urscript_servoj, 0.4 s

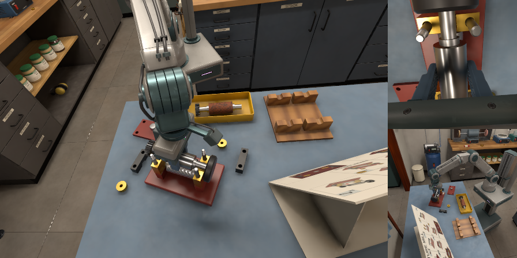R joints 14 41 9 69 -11 72 -54, 660 -118 101, -6 -8 -100, 76 -65 1, 39. Torso joints 459. Camera 947 -120 548, -62 11 -77, 32 94 -12
servoj([0.2515, 0.7223, 0.1561, 1.2109, -0.1972, 1.2651, -0.9340])
rq_move(165)
set_torso([0.459])

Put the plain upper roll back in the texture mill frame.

servoj([0.2522, 0.7242, 0.1576, 1.2180, -0.1947, 1.2492, -0.9324])
rq_move(189)
